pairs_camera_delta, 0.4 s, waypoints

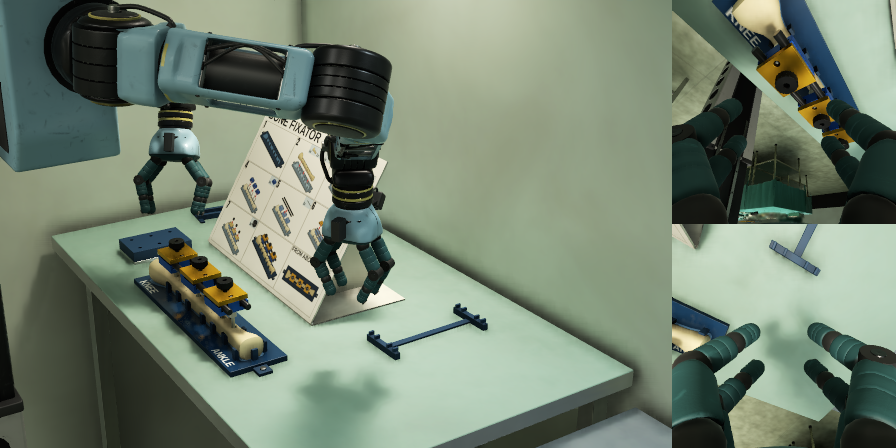R 24 93 1527, 0 93 38, 88 18 -45, 38, tips 18 -27 131, 19 27 131, -19 26 131, -19 -26 131. L -280 -30 1745, -3 100 -1, 100 3 -8, 69, tips 18 43 131, 19 -43 131, -19 -43 131, -19 43 131. Base. Camera 795, 0 -93 -37

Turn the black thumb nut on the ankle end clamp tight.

R: position x=+0 y=+0 z=+0 rotation rx=-0.1 ry=+0.0 rz=+0.0 grip=+1 thumb thumb_x=+0 thumb_y=-1 thumb_z=+0 index index_x=+0 index_y=+0 index_z=+0 middle middle_x=+0 middle_y=-1 middle_z=+0 ring ring_x=+0 ring_y=+0 ring_z=+0 | L: position x=+3 y=+23 z=+10 rotation rx=+1.9 ry=-28.5 rz=-11.2 grip=+1 thumb thumb_x=+0 thumb_y=+0 thumb_z=+0 index index_x=+0 index_y=-1 index_z=+0 middle middle_x=+0 middle_y=+0 middle_z=+0 ring ring_x=+0 ring_y=+0 ring_z=+0 | base forward=+0 left=+0 turn_left=+0.0
